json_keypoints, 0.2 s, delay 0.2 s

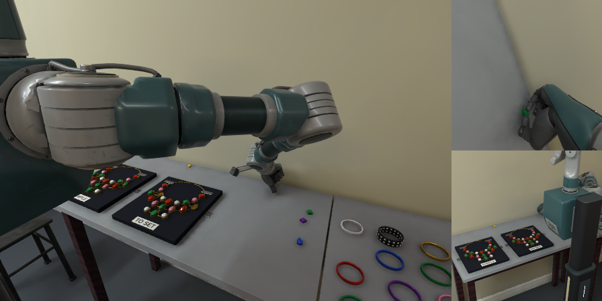R 649 -248 2, 15 -39 -91, 94 35 0, 4, tips 18 33 106, 18 59 108, 6 44 71, -10 40 63, -21 39 57. Base. Camera -107 -435 491, 82 43 -39, 45 -89 -3
{"arm": {"points": [631.6, -200.7, 111.2, 638.3, -252.0, 2.3, 660.6, -243.8, 2.4], "thumb": [17.9, 32.8, 106.2], "index": [18.2, 59.2, 107.9], "middle": [6.4, 43.8, 71.5], "ring": [-9.8, 40.2, 63.4], "little": [-21.3, 39.1, 56.7]}, "base": [0.0, 0.0, 0.000]}

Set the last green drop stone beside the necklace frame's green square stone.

{"arm": {"points": [631.8, -201.0, 114.6, 640.2, -251.6, 5.7, 659.1, -244.6, 5.7], "thumb": [18.1, 38.4, 103.8], "index": [19.2, 52.9, 104.9], "middle": [6.5, 43.9, 66.5], "ring": [-9.8, 40.2, 58.7], "little": [-20.5, 40.2, 53.6]}, "base": [0.2, 0.0, 0.001]}
